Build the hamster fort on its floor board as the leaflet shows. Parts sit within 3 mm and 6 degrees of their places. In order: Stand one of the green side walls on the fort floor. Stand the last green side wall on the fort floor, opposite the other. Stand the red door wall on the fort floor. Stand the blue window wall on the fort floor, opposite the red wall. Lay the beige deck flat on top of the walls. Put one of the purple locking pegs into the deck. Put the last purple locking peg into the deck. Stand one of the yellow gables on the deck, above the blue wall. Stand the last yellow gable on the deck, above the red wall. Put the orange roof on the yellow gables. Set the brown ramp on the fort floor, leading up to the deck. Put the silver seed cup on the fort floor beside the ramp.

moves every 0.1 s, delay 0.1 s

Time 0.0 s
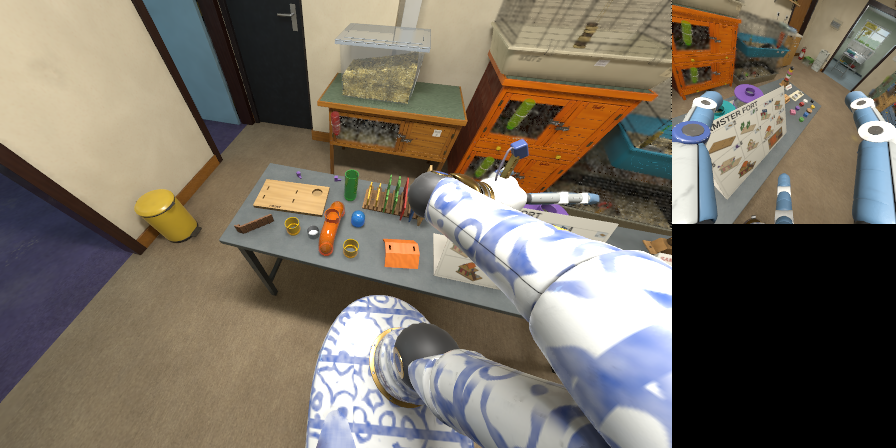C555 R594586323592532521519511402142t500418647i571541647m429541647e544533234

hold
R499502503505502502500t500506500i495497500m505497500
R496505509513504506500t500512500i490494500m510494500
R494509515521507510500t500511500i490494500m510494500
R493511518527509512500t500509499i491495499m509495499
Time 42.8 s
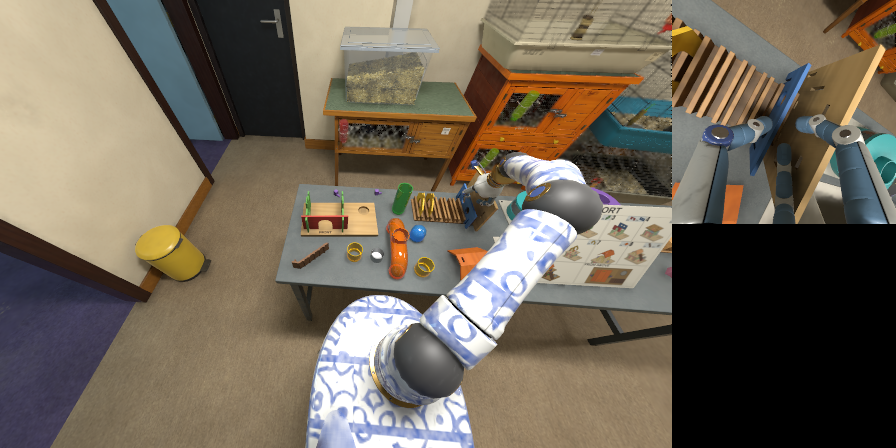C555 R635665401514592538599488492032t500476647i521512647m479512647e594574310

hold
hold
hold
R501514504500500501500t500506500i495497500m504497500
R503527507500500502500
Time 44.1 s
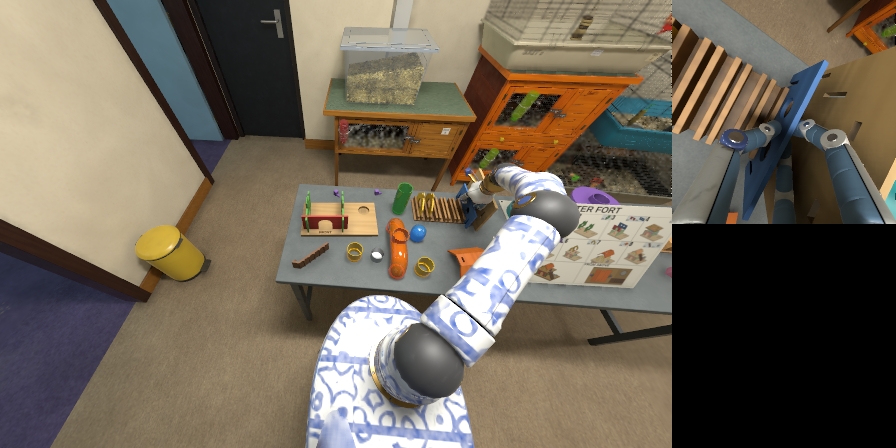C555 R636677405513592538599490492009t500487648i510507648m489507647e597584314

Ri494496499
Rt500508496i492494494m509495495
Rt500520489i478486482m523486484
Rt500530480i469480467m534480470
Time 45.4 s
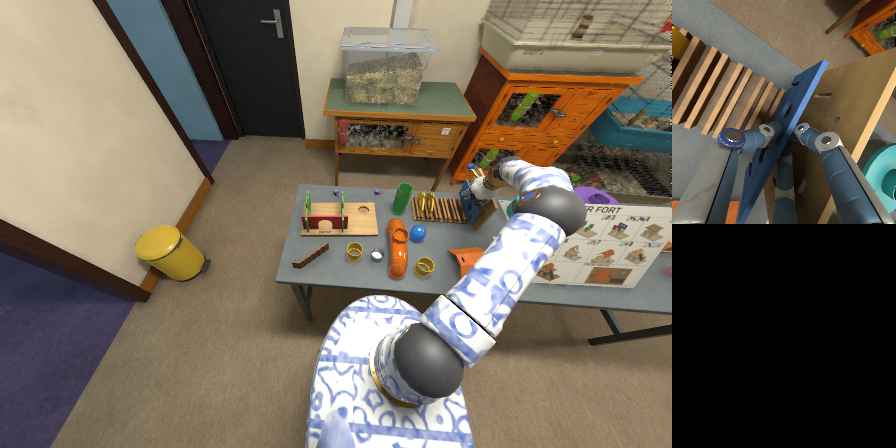C555 R634667405512592538599490494000t500489646i504504645m495504644e595578312

R461461502495486500500
R453462502494483499500
R450462501494482500500
R449463501494481501500
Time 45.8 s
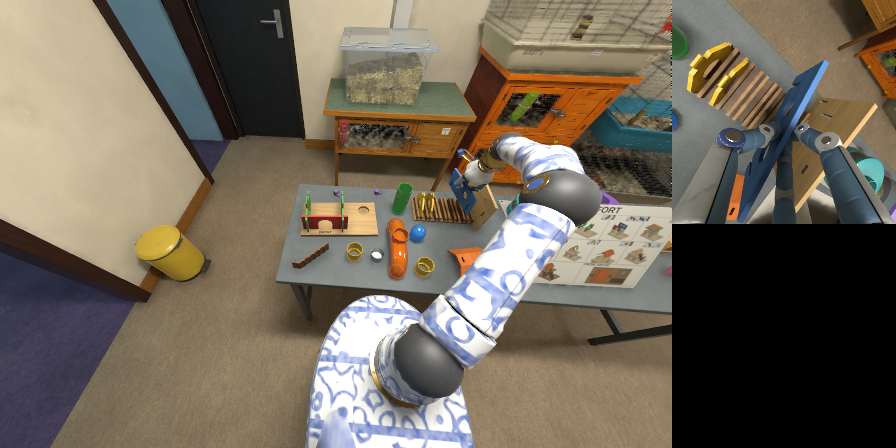C555 R616651405505594533598489517000t500489646i504504645m495504644e588567311

R447465502494481501500e486485499
R444468502494481501500e486488501
R441474503495480501500
R440479502495480502500
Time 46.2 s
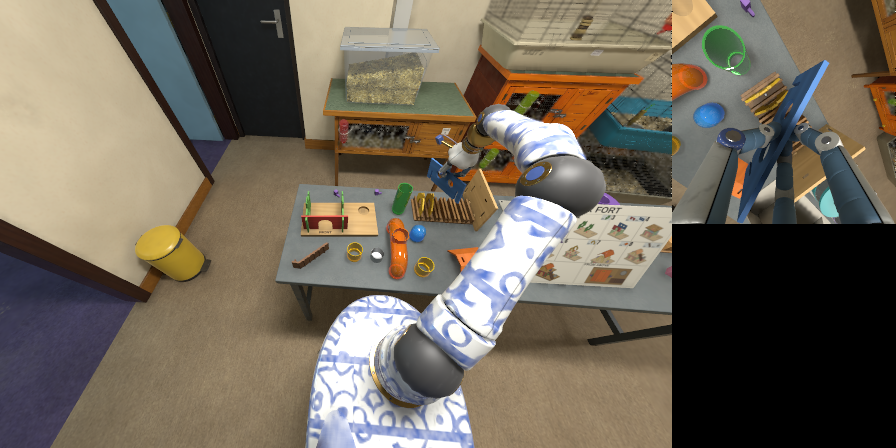C555 R593638405496597526589492545000t500489646i504504645m495504644e581561310

R439484502496480503500
R438488502497480503500
R438494502497481503500
R437497503497481503500e487504512
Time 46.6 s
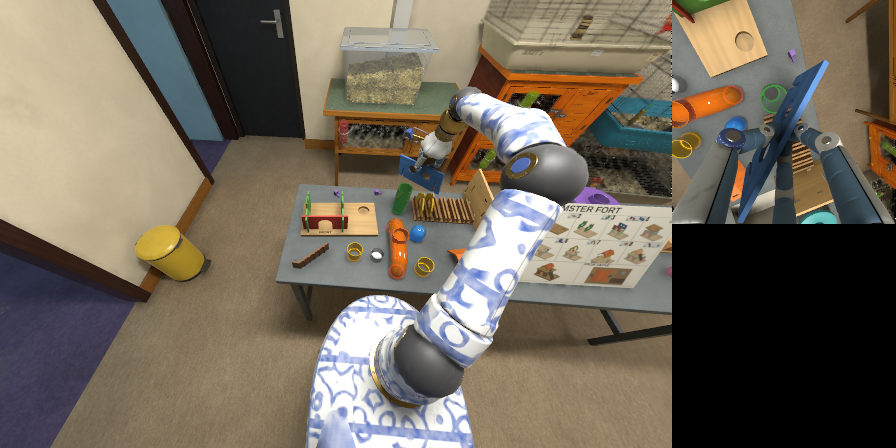C555 R566633406487597518573497569000t500489646i504504645m495504644e574559313

R437500503498481503500e488506514
R437502502499481504500e486507514
R437504502499481504500e484509516
R438506502499481504500e484512518
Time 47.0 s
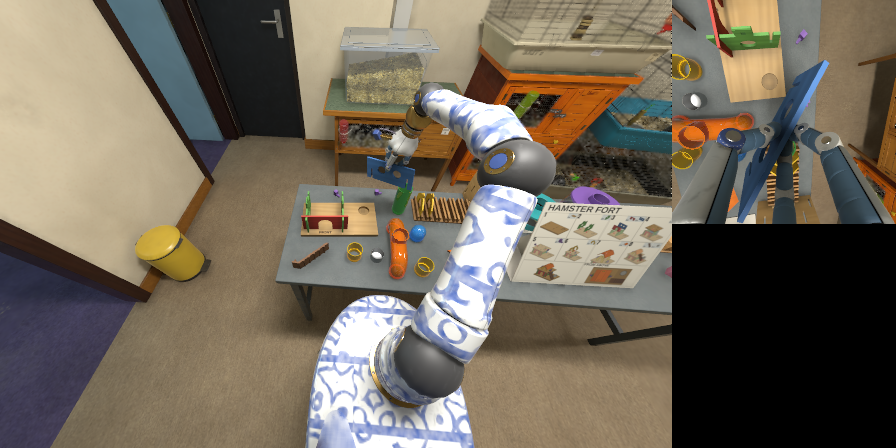C555 R539633406478597511551502586000t500489646i504504645m495504644e568562320

R438509502500481505500
R439511503501482505500
R439514502501482505500
R439516502501482506500
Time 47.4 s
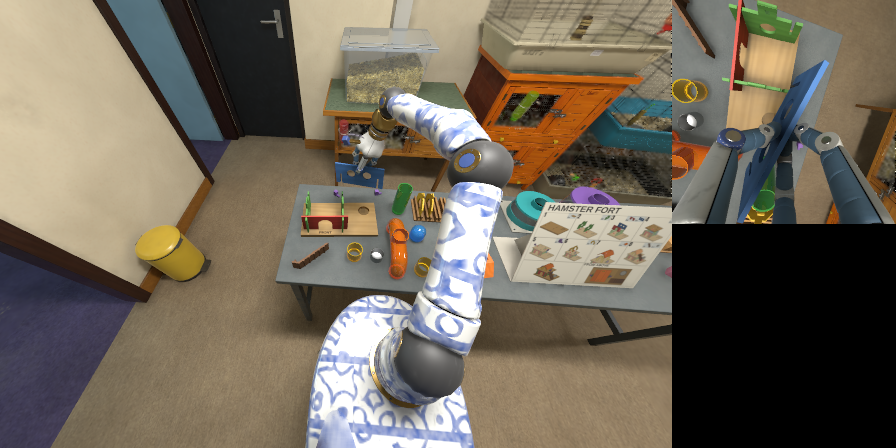C555 R513638407470595504525504597000t500489646i504504645m495504644e559568328

R440517502502482506500
R444517502502483506500
R459521501502488504500e484524515
R477525501501493503500e493520510
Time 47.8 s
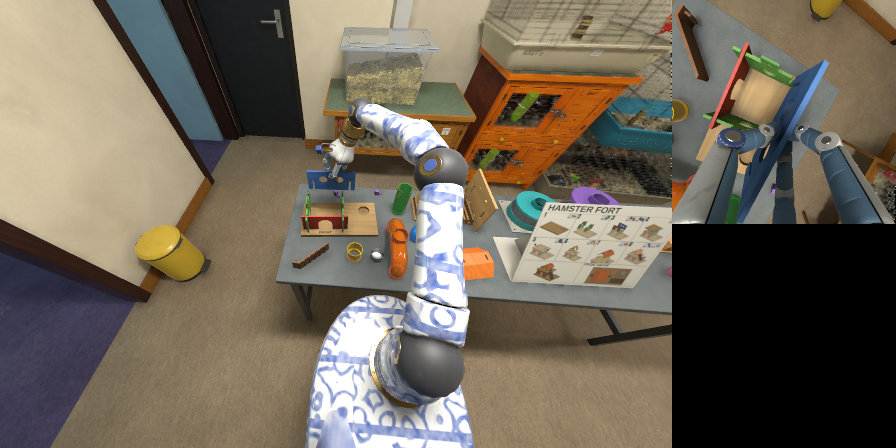C555 R490646407463593498502503600000t500489646i504504645m495504644e550579336

R492516501
R498505500
hold
hold
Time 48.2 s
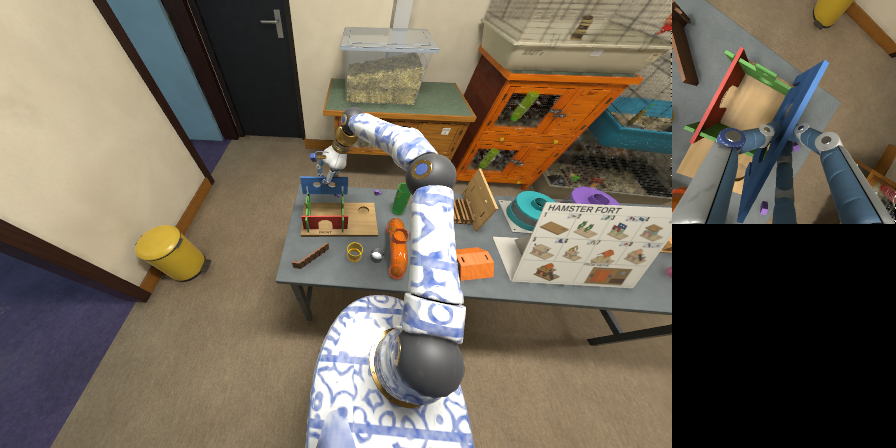C555 R487651407461592497499503600000t500489646i504504645m495504644e549581337

hold
hold
hold
R501499500
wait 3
R499502500504499500500
R499504500508498500500
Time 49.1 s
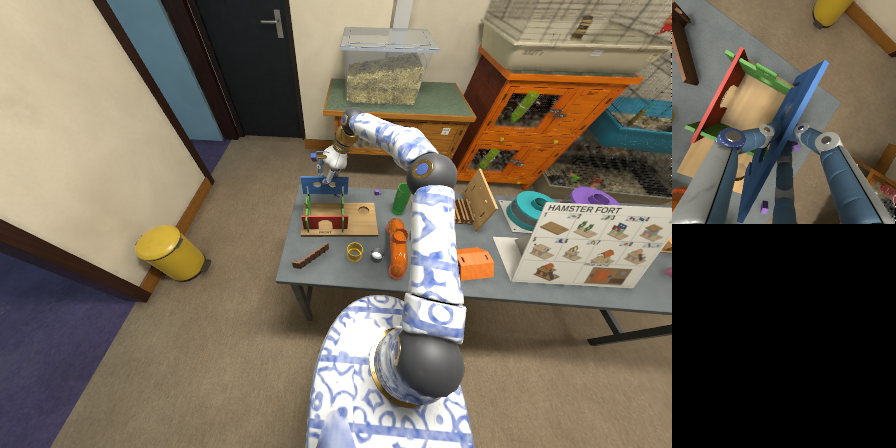C555 R487650407461592498499502600000t500489646i504504645m495504644e550580336

R499504500506498500500
R500504500
R500507500
R500510500
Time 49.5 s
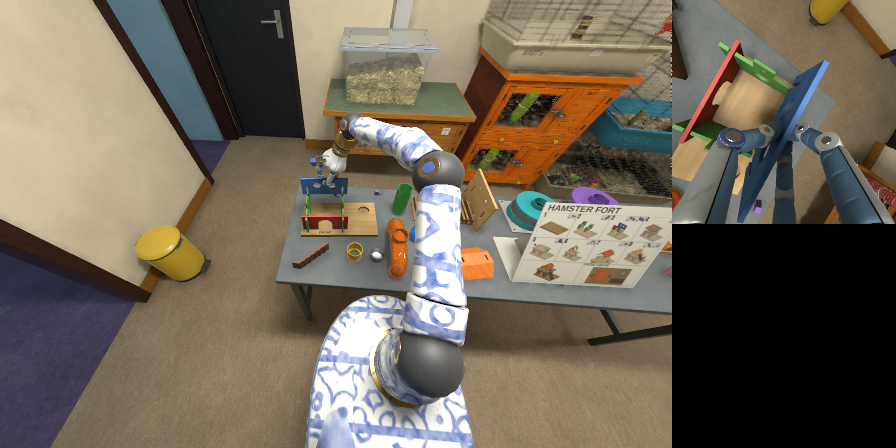C555 R487653408461592503497495600000t500489646i504504645m495504644e551579335

R500513500
R500516500
R500518500
R500517500
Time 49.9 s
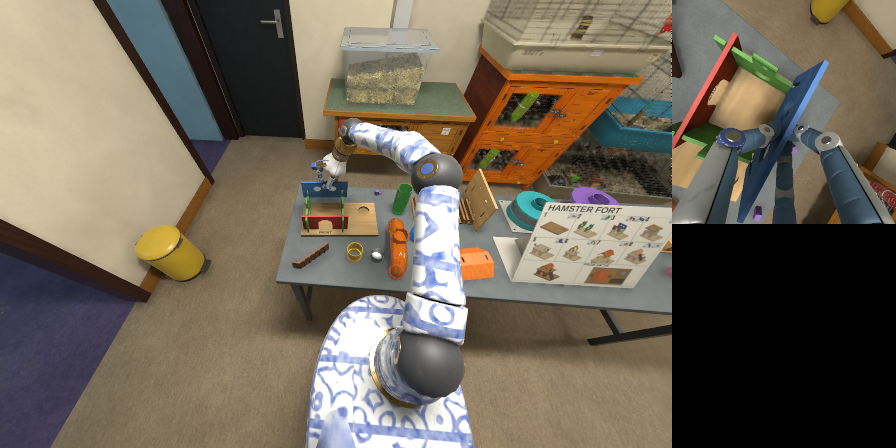C555 R487659408461592503497495600000t500489646i504504645m495504644e551582337

R500515500
R500513499
R500516499
R500521500
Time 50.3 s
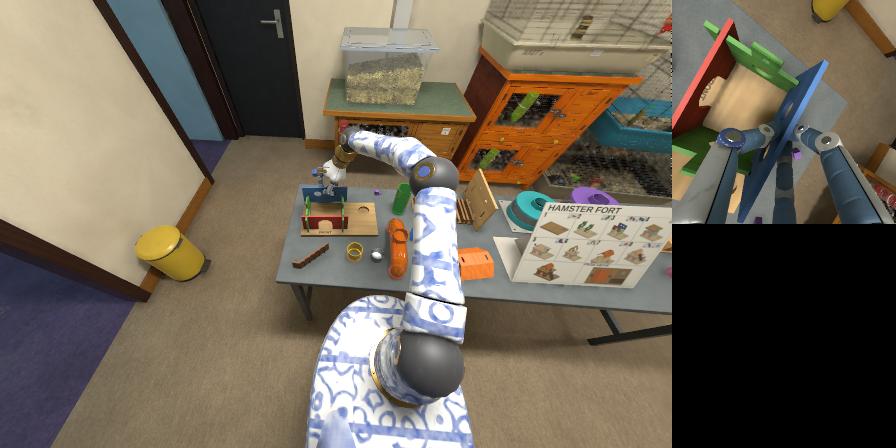C555 R487665408461592503497495600000t500489646i504504645m495504644e551585338

R500525499
R500522499
R500513499
R500505499
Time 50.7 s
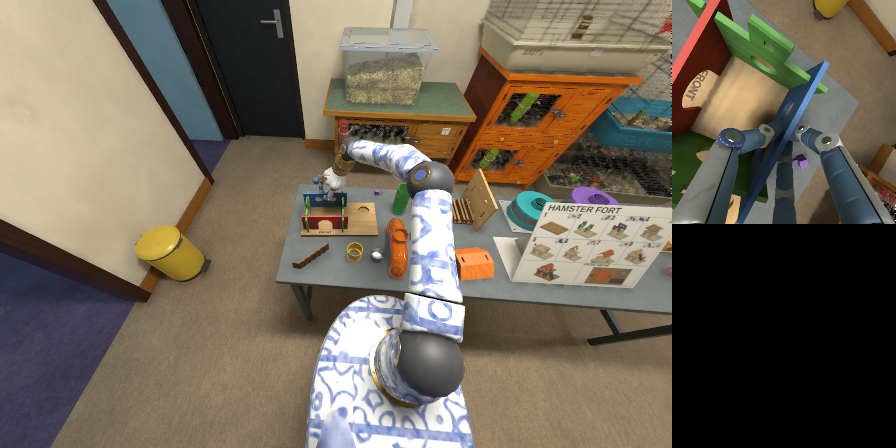C555 R487674408461592503497495600000t500489645i504505645m495505644e551589339

hold
R500500499
Rt500513491i482487484m517489487
Rt500488498i509503500m490505501
Rt500489497i509503500
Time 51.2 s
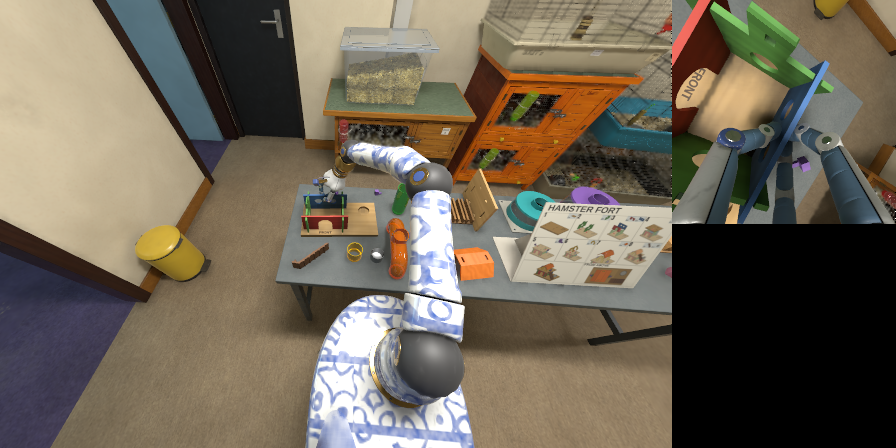C555 R487675408461592504497495600003t500487645i505505645m494505644e551589339

Rt500489496i510504500m488505501
Rt500492500i511502499m487506502
Rt500498503i511501499m490505502
Rt500501504i512501499
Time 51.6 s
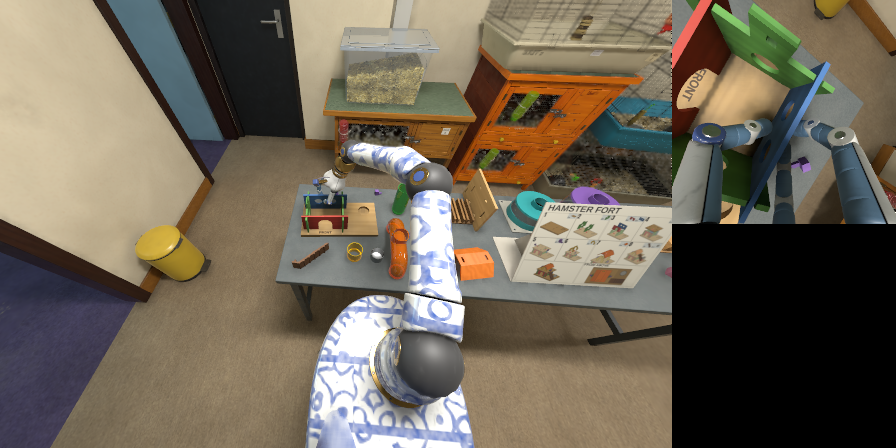C555 R487675407461592503497495600029t500475643i517509644m479512646e551589339

Ri514504501m498502501
Rt500502501i515508502
Ri503505503
Rt500499501i495501502
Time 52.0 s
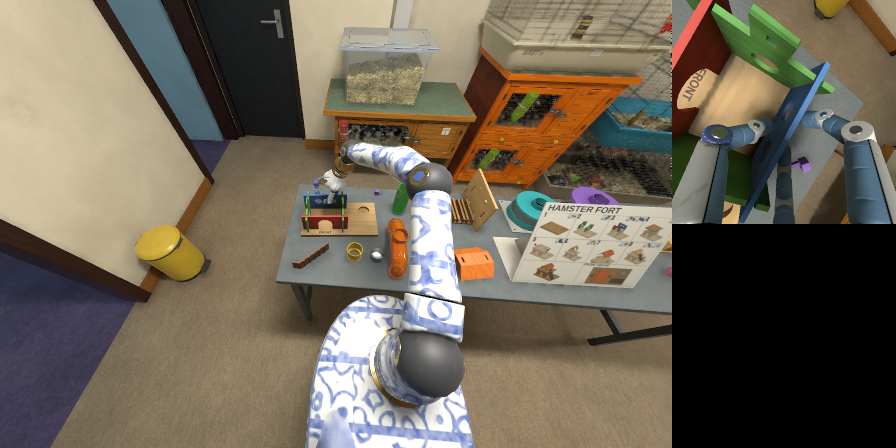C555 R487675407461592503497495600040t500478646i532515646m477514647e551589339

Ri492498501
Rt500498501i494498500
R501497500t500494501i498500500m498501500
R504484500t500491500i503502500m495502500e506493496
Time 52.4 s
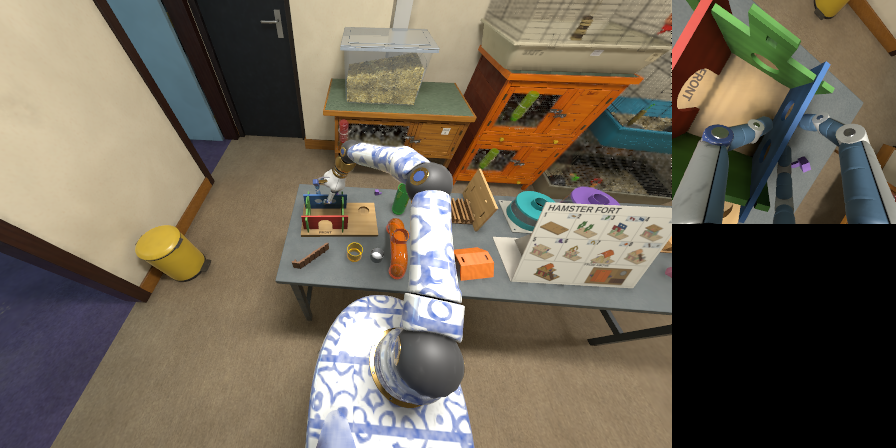C555 R487675407461592503497495600037t500475647i524514647m477514647e551589339

R510470498500501500500t500493500e510484493
R519460496499506499500e513473487
R529455493499511498500e516463481
R536455491498515497500e518460476
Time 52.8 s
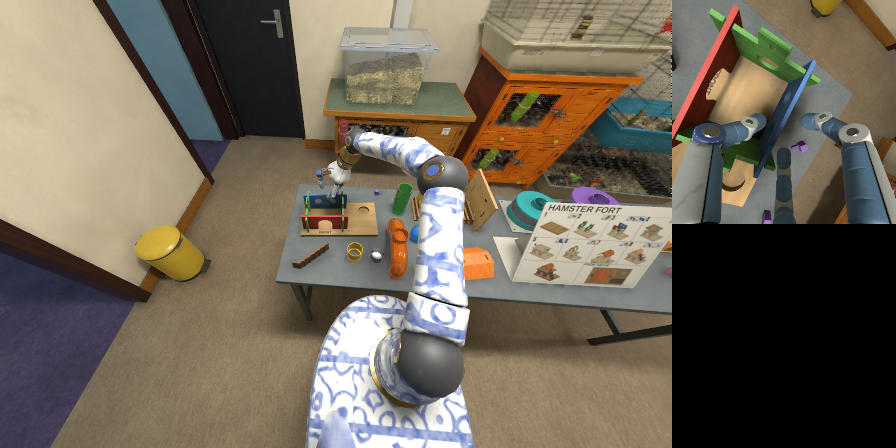C555 R495659406463593506506496600047t500468647i527516647m473516647e557578334

R541458490498517497500e517462474
R546466489497518497500e518467472
R552475487498519497500
R556485486498518497500
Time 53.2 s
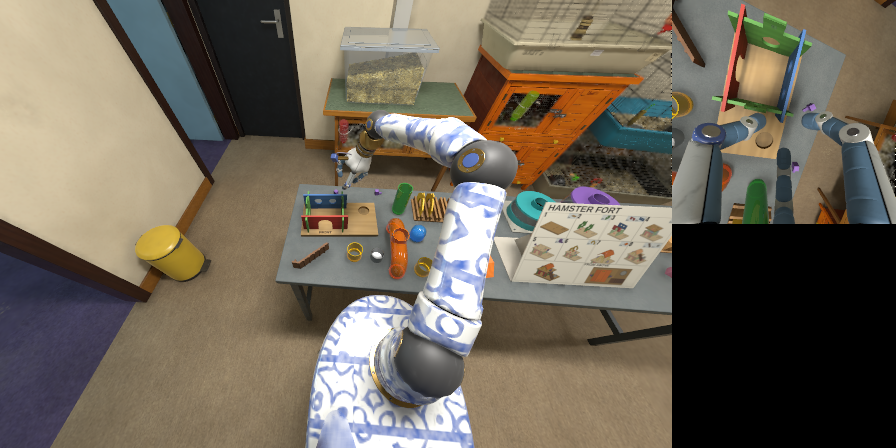C555 R514645402470594513531497595047t500468647i528516647m472516647e565562321

R558494486498518498500
R559499487499518498500
R558500487500517499500
R558500486500517499500e517489476
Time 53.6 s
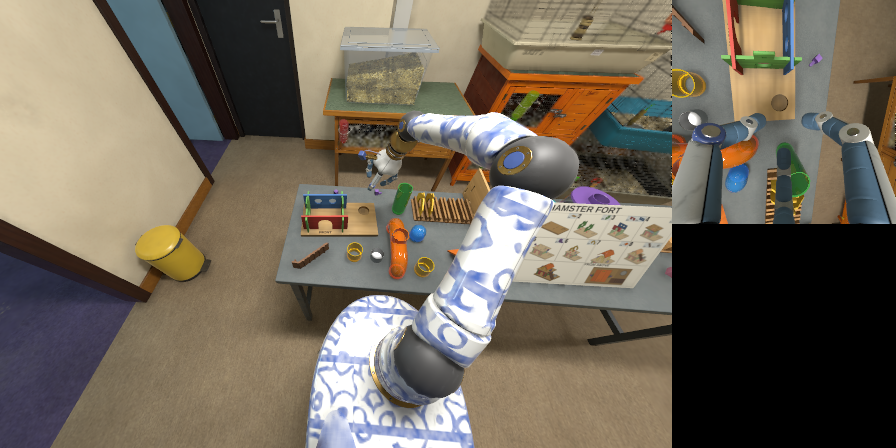C555 R539643396476595519555497583047t500468647i528516647m472516647e572554310

R558500486500517499500e516491477
R559499486500518499500e513491478
R558500486500518499500e511493480
R559500486501517499500
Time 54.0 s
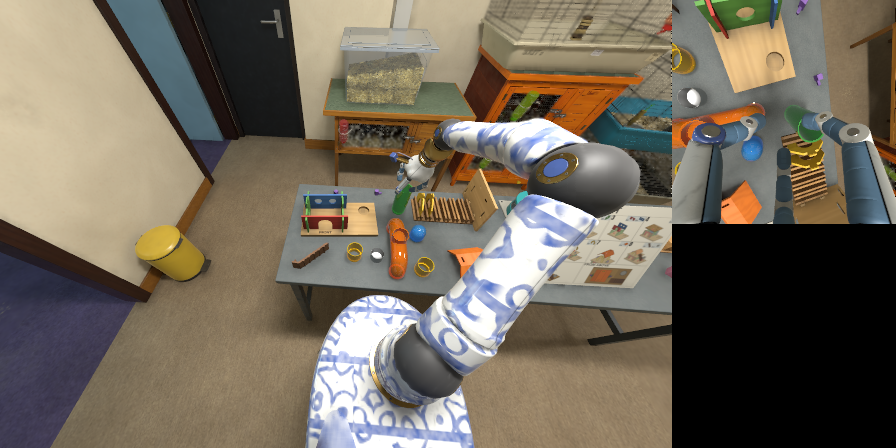C555 R564643391483595525575496566047t500468647i528516647m472516647e578551300

R558500486501517500500
R558500486502518500500
R558500486502518500500
R558500486502517501500
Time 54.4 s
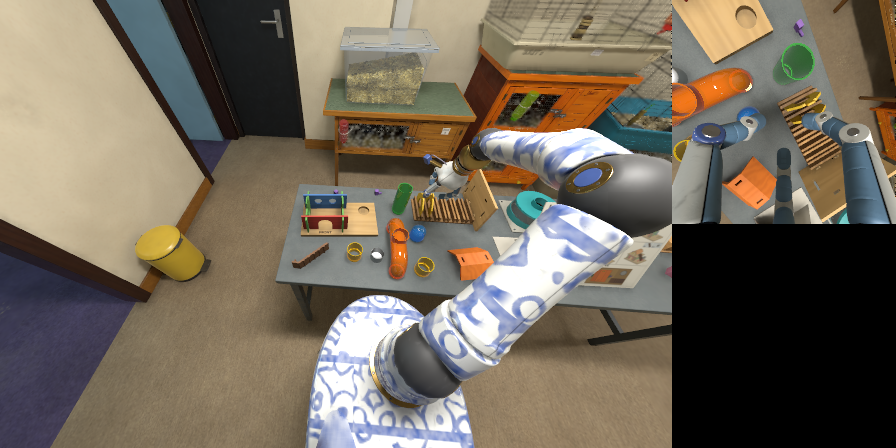C555 R590643385489594531589495545047t500468647i528516647m472516647e582549293

R558500486503517501500e516504486
R559500486503517501500
R559500486503517501500
R558500486504517502500
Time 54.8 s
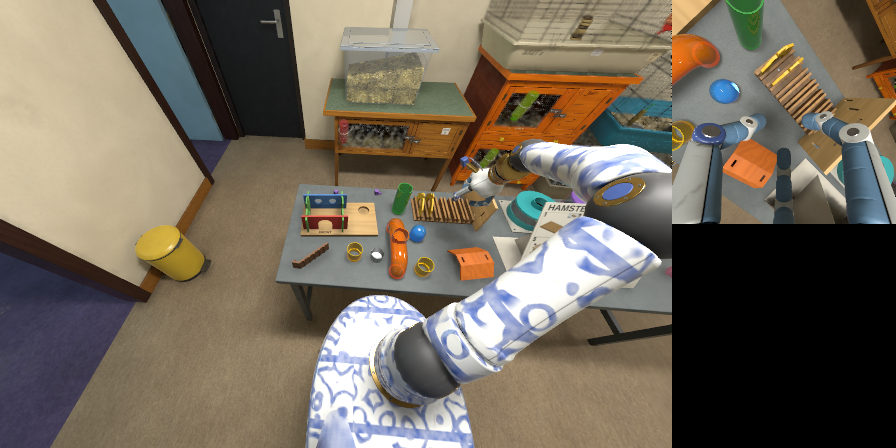C555 R615643380496593537598496521047t500468647i528516647m472516647e589552288

R557501486504517502500
R557502486504517502500
R553506489504515502500
R537515496503511501500e518517499
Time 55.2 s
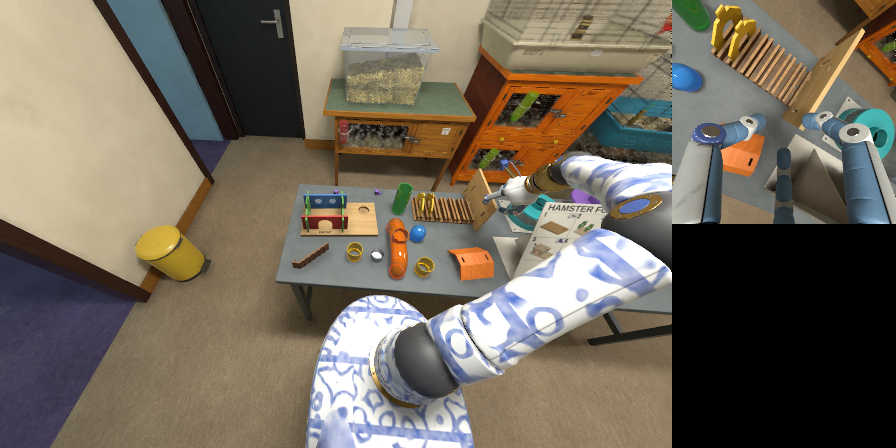C555 R639644375501591542600500497047t500468647i528516647m472516647e596557285

R520521502502506500500
R507516504
hold
hold
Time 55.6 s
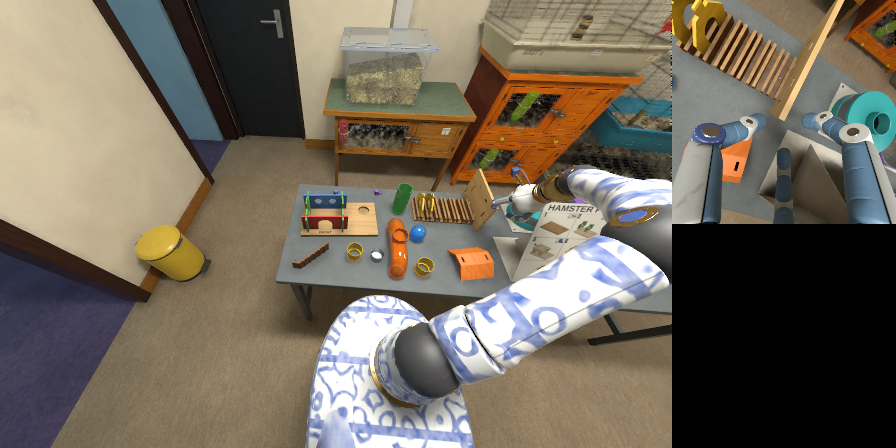C555 R644651375503590544600500492047t500468647i528516647m472516647e600561286

hold
hold
hold
R501510504500500501500t500506500i495497500m505497500
R502521508
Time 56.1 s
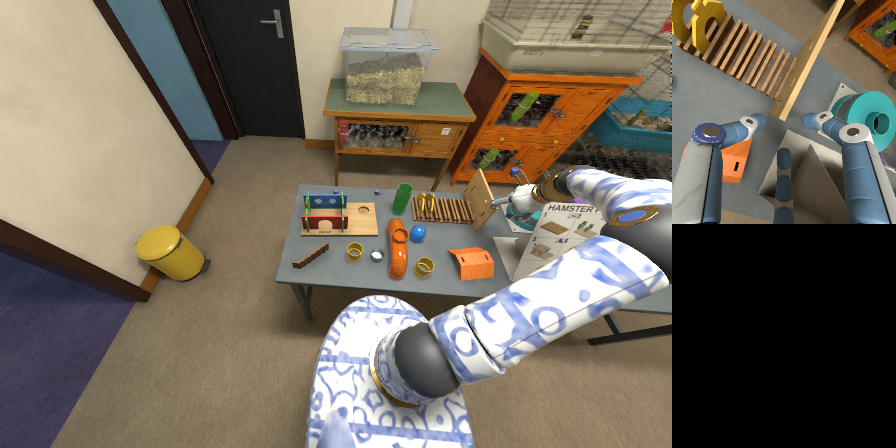C555 R644652376503590544600501492046t500469647i527515647m473515647e601562287

R502528509t500506500i495497500m505497500
R501528508t500506500i495497500m505497500
R500529509t500506500i495497500m505497500
R500528509t500506500i495497500m505497500
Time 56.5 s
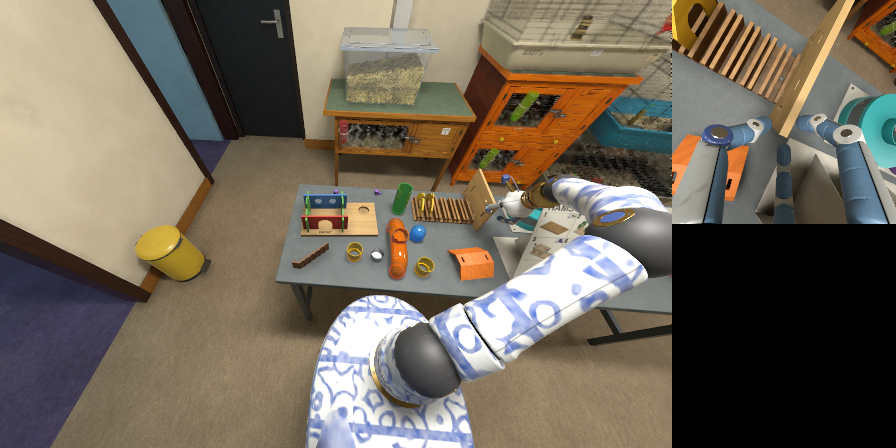C555 R645664380503590544600501492030t500478647i521512647m479512647e604570291

R500523507t500506500i494497500m505497500
R500517505t500506500i494497500m505497500
R501509502t500506500i494497500m505497500
R500503501t500506499i494497499m506497499
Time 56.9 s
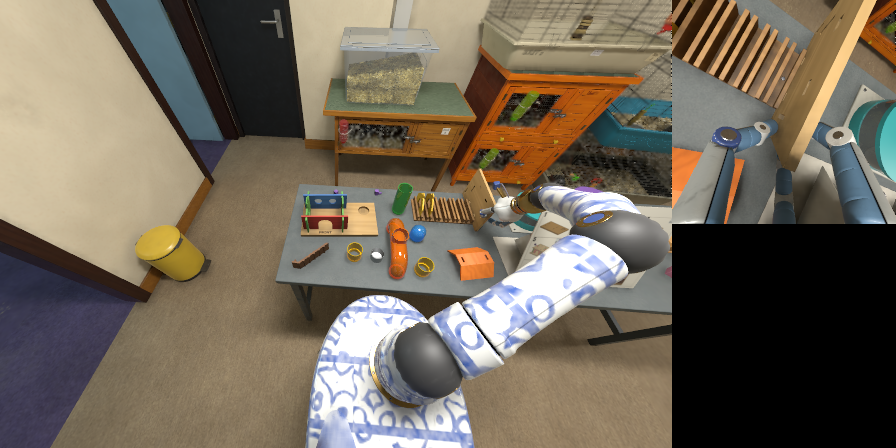C555 R645672382503590544600501492016t500485647i514508647m485508647e606575294

Rt500501499i494497499m506497499
Ri494496499m501499499
hold
Ri499498499m501499499
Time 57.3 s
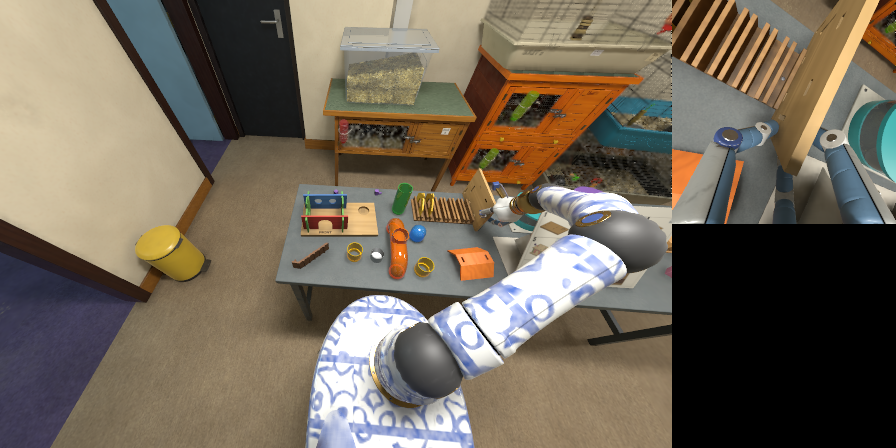C555 R645672382503590544600501492011t500484647i509506647m488507646e606575294

Rt500514493i486491490m516490491
Rt500525485i473483477m529483478
Rt500532478i467479467m533479469
Ri470479470m529480472
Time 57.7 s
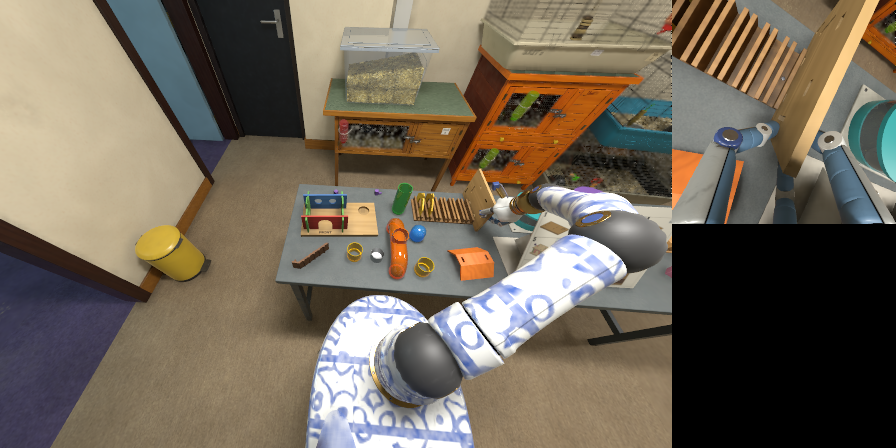C555 R645672382503590544600501492002t500487646i504505644m495505644e606575294

Rt500530480i469480469m530481470
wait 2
R501485502t500525484i474482475m526483476
R501471505t500522487i477484480m523485481
R500463508501500500500t500520489i479485483m520486484
R501461509503500500500t500519490i481486485m518487486
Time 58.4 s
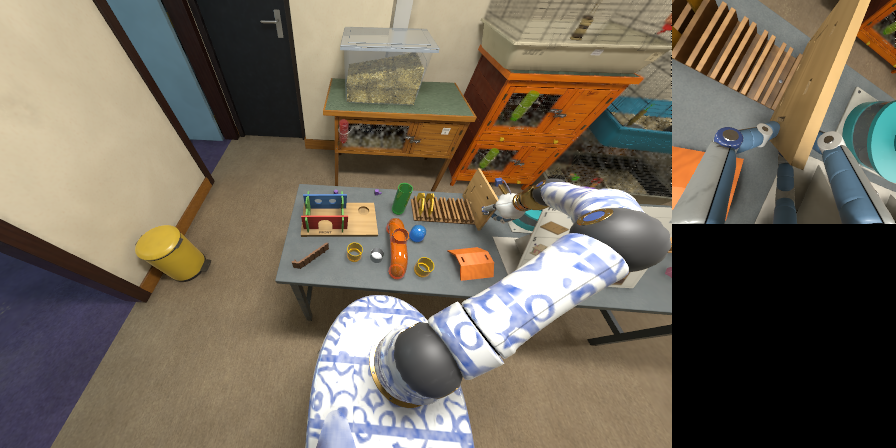C555 R645665384503590544600501492003t500487646i505506645m495506644e603571294

R502457511506500500500t500518491i483487486m517488487
R501454513510500499500t500517491i483488487m516489488e498488486
R499453514513500499500i484488487m515489489
R497453513514500499500t500516491i485489488m514489489
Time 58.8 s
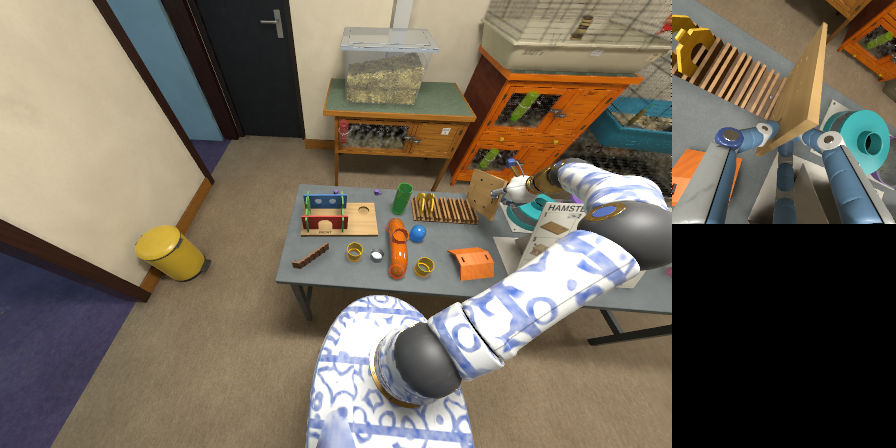C555 R645646389503585553600501492003t500486646i505505645m495505644e602565289

R491454511514500499500m514490490
R485456508514500500500t500516492
R482462504512500500500i486489489
R483470502510500500500m513490490
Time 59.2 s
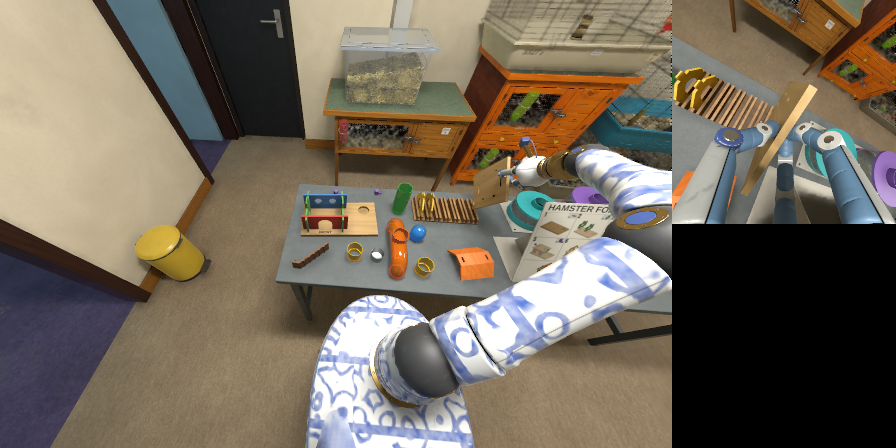C555 R641627394504573568600502492003t500486646i505505645m494505644e598558281

R489483501506500500500
hold
hold
hold
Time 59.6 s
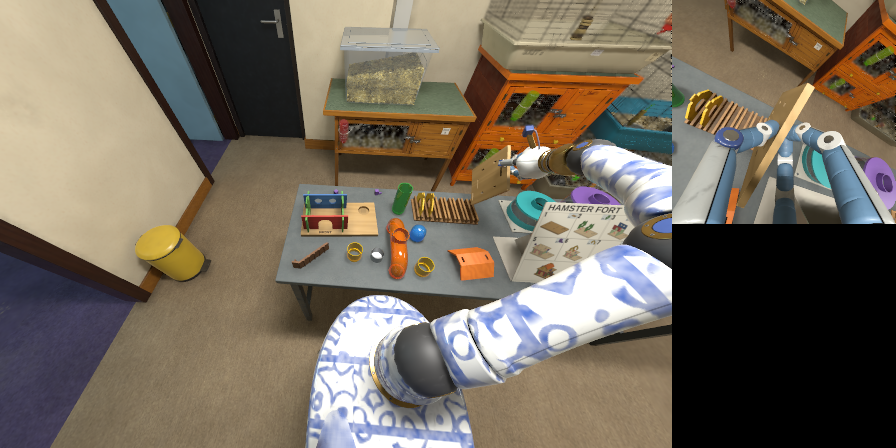C555 R637621394505568573600502491003t500485647i505505645m494505644e597555279

Rt500516492m513491491
hold
R497498500500500499500t500519489i482488485m517489487
R484490500499501493500t500528481i472482473m527483475
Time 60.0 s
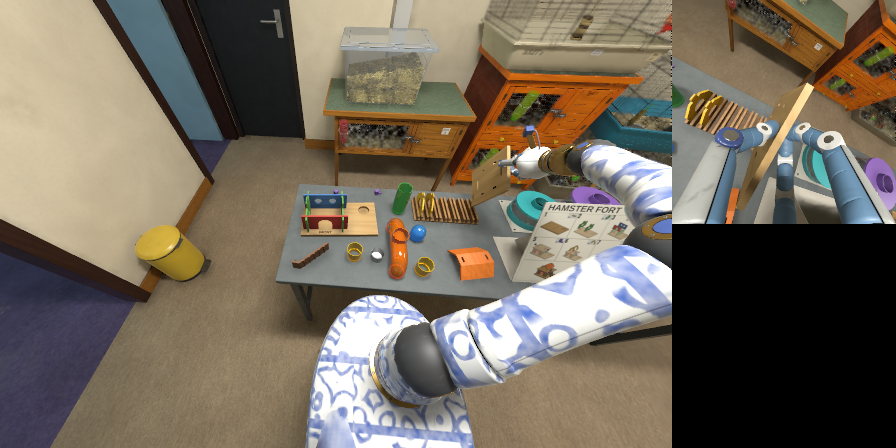C555 R637621394505568573600502492003t500485647i505505645m494505644e597555278

R468481500498503487500t500531479i470480469m530481471
R453474499496504482500t500531479i469480468m530481470
R448471499496505479500
R453474499496504481500
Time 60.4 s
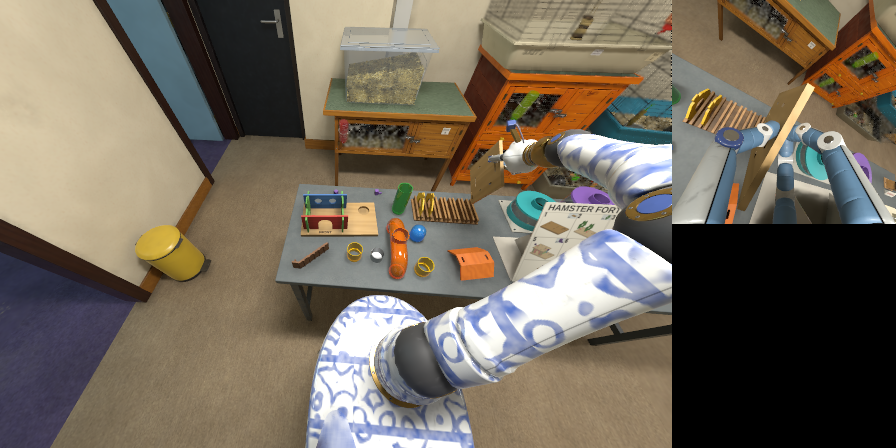C555 R623613394521568570598482488002t500487646i504505644m495505644e572539281

R460479499497504485500
R465484499497504486500e451488503
R464486500497504486500e459492500
R462488500497504486500e465495499
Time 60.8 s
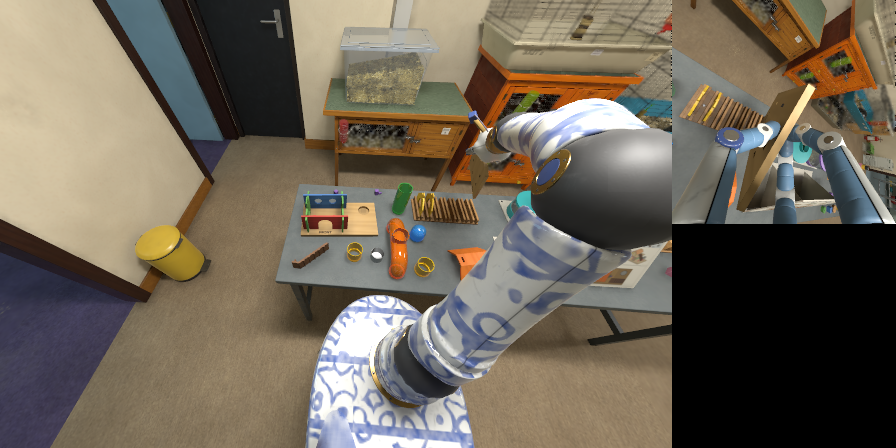C555 R607605393540564565590459484002t500487646i504506644m495505644e550533282

R460490500496504485500
R455492500496504483500
R445495500495505479500
R437499501495506477500
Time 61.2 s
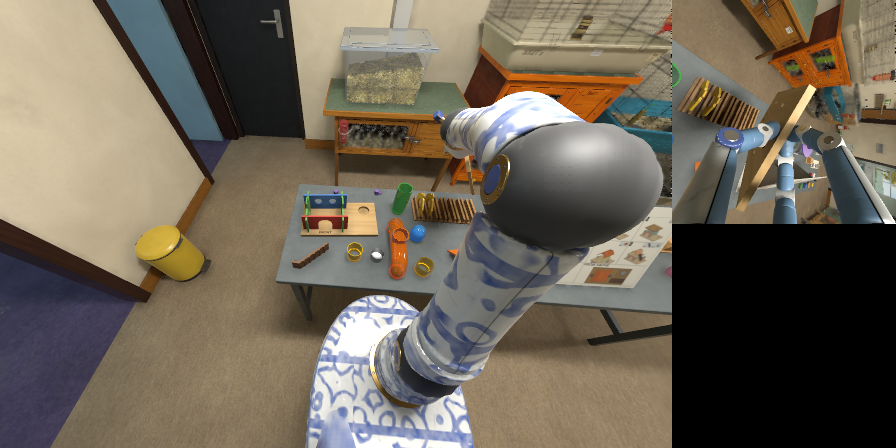C555 R589602393557556560578439483002t500487646i504506644m495505644e540533282

R435505501495507476500
R436513501494507475500
R437522501494507475500
R440530501494508475500
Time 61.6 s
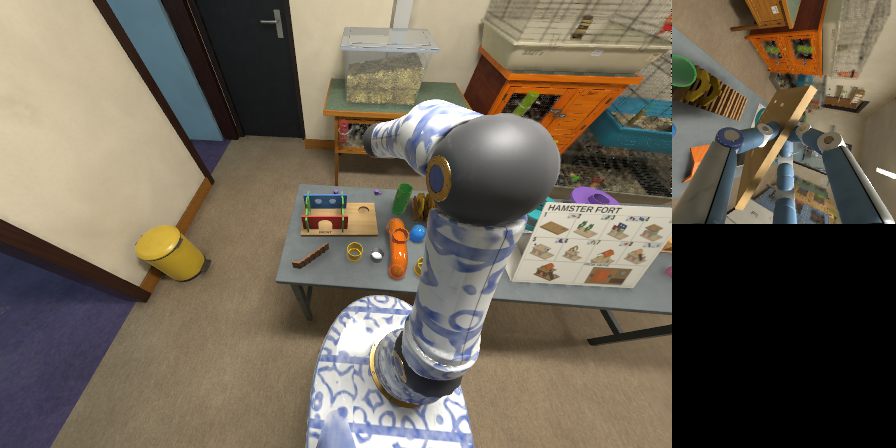C555 R563604392578537550551416483002t500487646i504506644m495505644e527539296

R444537500494508476500
R448541500494507476500
R451543500494507477500
R457541500495507479500
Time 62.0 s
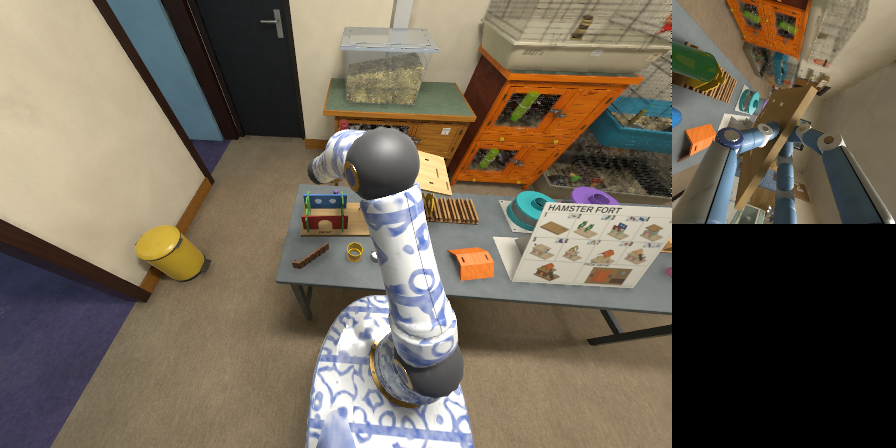C555 R540619392591511539517402487002t500487646i504506644m494505644e507560316

R466534499496506483500
R477523499497504488500
R490510499
hold
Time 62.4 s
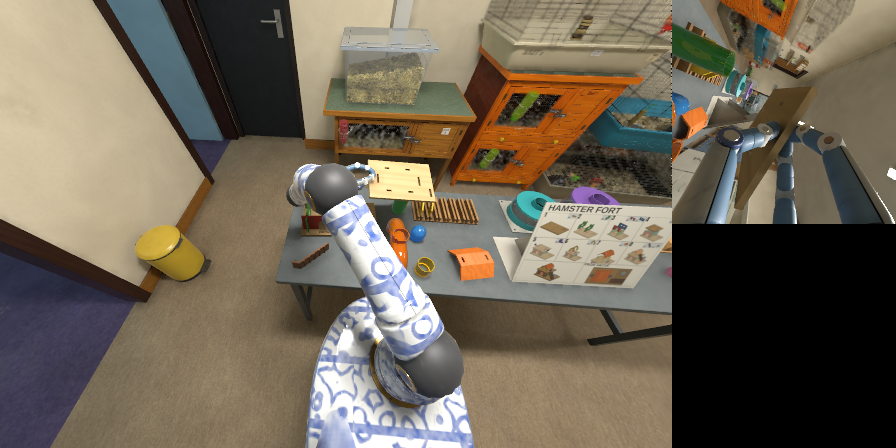C555 R527631391595493532495400492002t500487646i504506644m494505644e497577322

hold
hold
R500500500 B500501500
R500500500500500499500 B500506500
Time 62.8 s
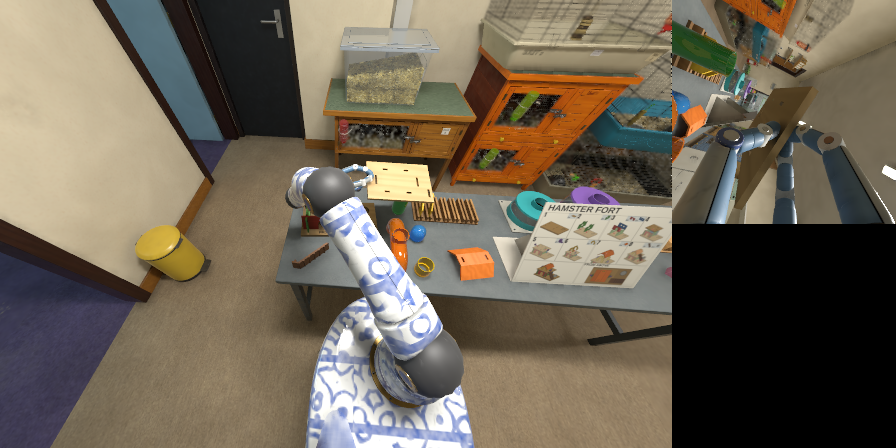C555 R527631391595493532495400492002t500487646i504506644m494505644e496577322

B500513500
R499499500 B500521499
B500528499
B500534499
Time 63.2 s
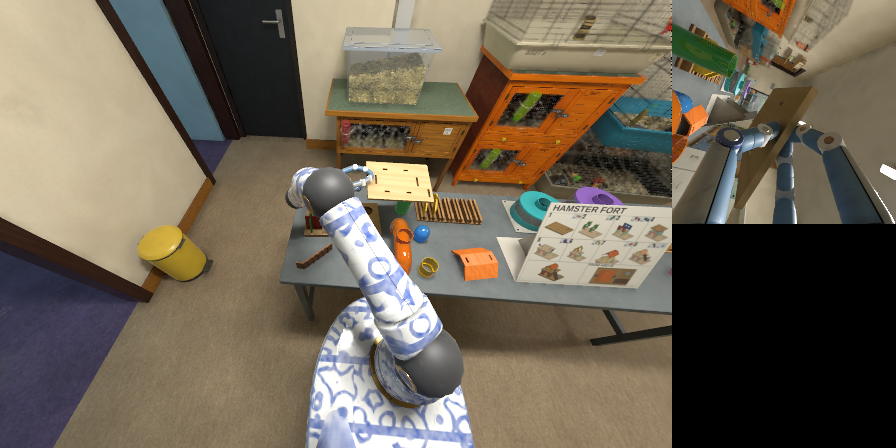C555 R527631391595492532495400492002t500487646i504506644m494505644e495577322

B499539499
B499543499
B500546499
B500548499
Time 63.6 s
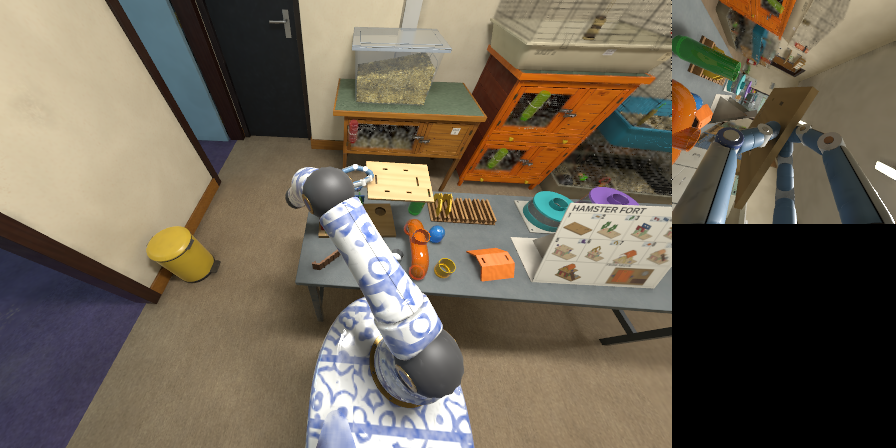C555 R527631391595492532495400492002t500487646i504506644m494505644e494577323

B500549498
B499548498
B499546499
B500543499
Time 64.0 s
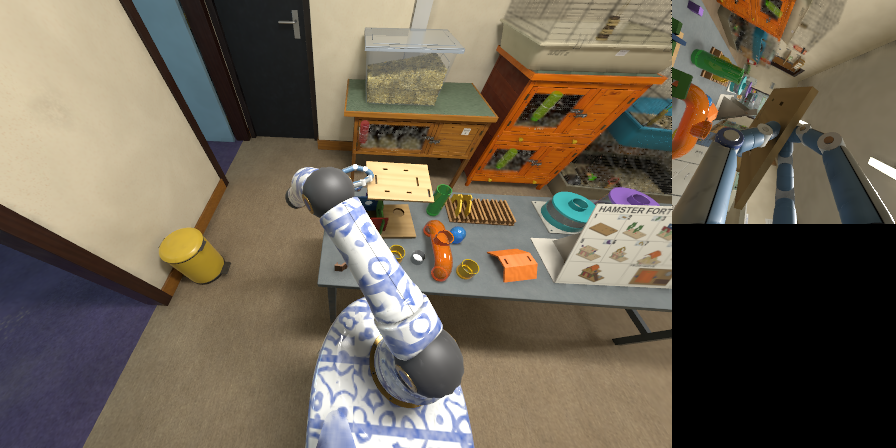C555 R527631391595492532495400492002t500487646i504506644m494505644e494577322

B500539499
B500534499
B500528499
B500521499
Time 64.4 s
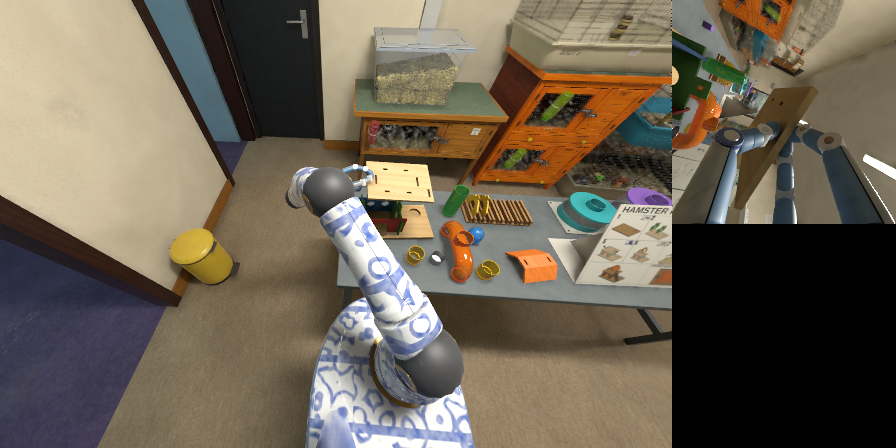C555 R527631391595492532495400492002t500487646i504506644m494505644e496577322

B500514500
B500507500
hold
hold
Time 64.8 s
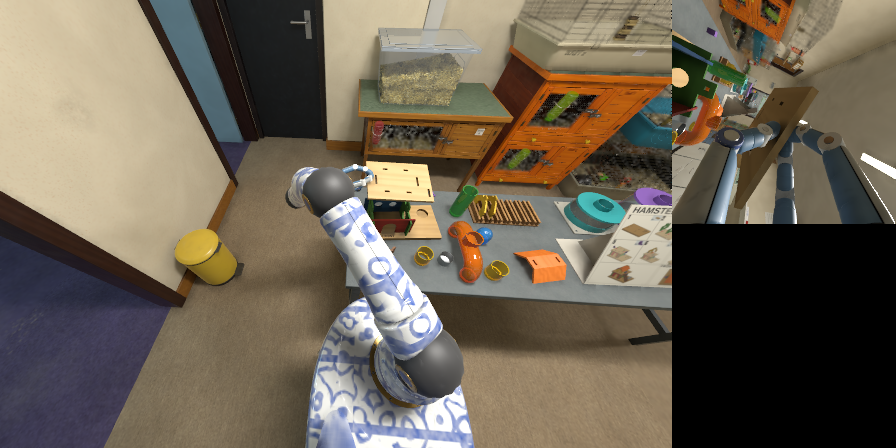C555 R527631391595492532495400492002t500487646i504506644m494505644e497577322

hold
hold
R501514500496499499500
R501530500492499498500
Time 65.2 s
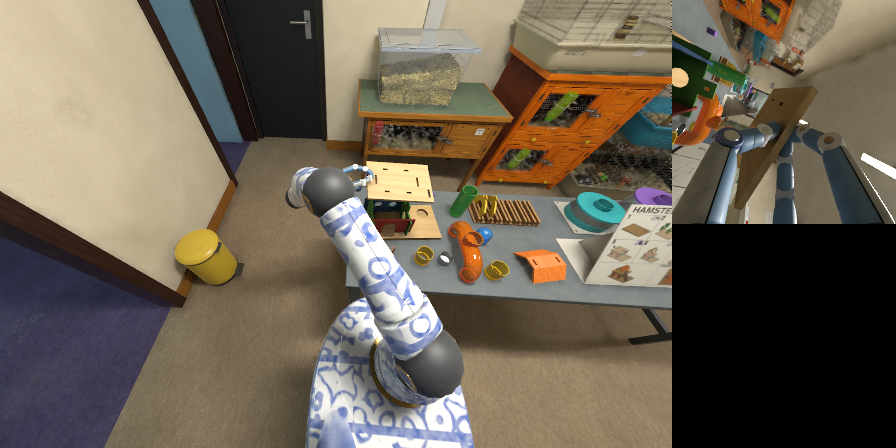C555 R527632391594492532495400492002t500487646i504506644m494505644e496578323

R501543500490498497500
R502547500489498497500
R502542500492498497500
R501531500496499498500
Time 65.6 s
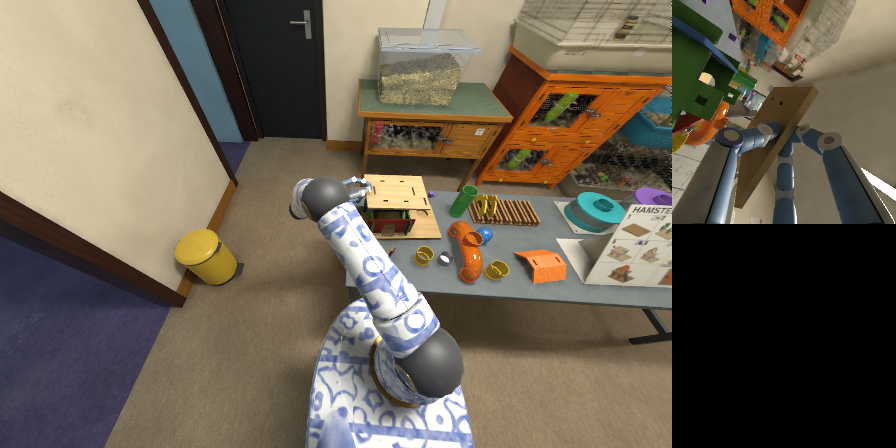C555 R528650391593494535491401506002t500487646i504506644m494505644e494590326

R500517500
hold
hold
hold
